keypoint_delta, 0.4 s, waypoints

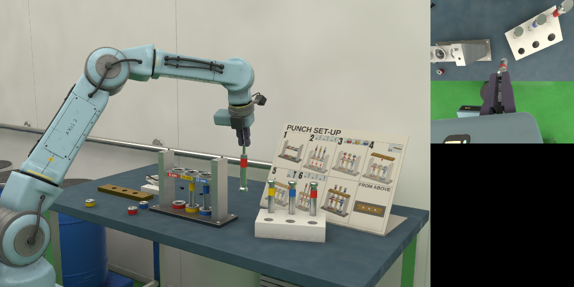R 82 233 1282, 14 94 31, 90 2 -44, 7. Base. Camera 497, 0 18 98, 100 0 0

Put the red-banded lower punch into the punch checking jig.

R378472568491501498482501509 B500500500
